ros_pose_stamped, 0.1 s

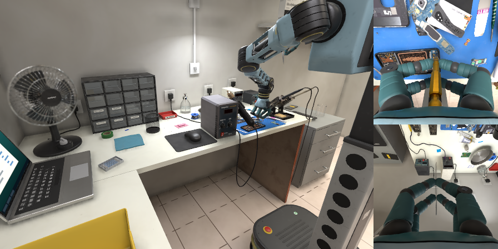R 473 -220 1169, 57 0 -82, 0 100 0, 0, tips 19 -7 130, 19 6 130, -19 9 130, -19 -7 131. L 423 -32 788, 0 0 -100, -6 -100 0, 4, tips 19 11 109, 19 -10 109, -19 -5 108, -19 6 108. Base. Camera -331 857 1214, 82 -42 -39, -46 -89 -2
right_pose: {position: {x: 0.4727, y: -0.2195, z: 1.1691}, orientation: {x: -0.001, y: 0.954, z: 0.001, w: 0.300}}
right_gripper: {position: 0.0000}
right_thumb: {thumb_x: 0.0185, thumb_y: -0.0070, thumb_z: 0.1305}
right_index: {index_x: 0.0186, index_y: 0.0062, index_z: 0.1304}
right_middle: {middle_x: -0.0186, middle_y: 0.0086, middle_z: 0.1305}
right_ring: {ring_x: -0.0186, ring_y: -0.0071, ring_z: 0.1306}
left_pose: {position: {x: 0.4229, y: -0.0321, z: 0.7884}, orientation: {x: -1.000, y: 0.030, z: -0.002, w: 0.001}}
left_gripper: {position: 0.0041}
left_thumb: {thumb_x: 0.0186, thumb_y: 0.0105, thumb_z: 0.1086}
left_index: {index_x: 0.0186, index_y: -0.0098, index_z: 0.1088}
left_middle: {middle_x: -0.0186, middle_y: -0.0053, middle_z: 0.1077}
left_ring: {ring_x: -0.0186, ring_y: 0.0057, ring_z: 0.1076}
base: {forward: 0.0000, left: 0.0000, turn_left: 0.000}

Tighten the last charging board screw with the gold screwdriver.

right_pose: {position: {x: 0.4731, y: -0.2197, z: 1.1689}, orientation: {x: -0.001, y: 0.954, z: 0.000, w: 0.300}}
right_thumb: {thumb_x: 0.0185, thumb_y: -0.0046, thumb_z: 0.1290}
right_index: {index_x: 0.0186, index_y: 0.0031, index_z: 0.1293}
right_middle: {middle_x: -0.0186, middle_y: 0.0045, middle_z: 0.1287}
right_ring: {ring_x: -0.0186, ring_y: -0.0030, ring_z: 0.1288}
left_pose: {position: {x: 0.4285, y: -0.0194, z: 0.7868}, orientation: {x: -0.934, y: 0.358, z: -0.002, w: 0.001}}
left_gripper: {position: 0.0000}
left_thumb: {thumb_x: 0.0186, thumb_y: 0.0048, thumb_z: 0.1048}
left_index: {index_x: 0.0186, index_y: -0.0009, index_z: 0.1021}
left_middle: {middle_x: -0.0186, middle_y: 0.0015, middle_z: 0.1028}
left_ring: {ring_x: -0.0186, ring_y: 0.0004, ring_z: 0.1038}
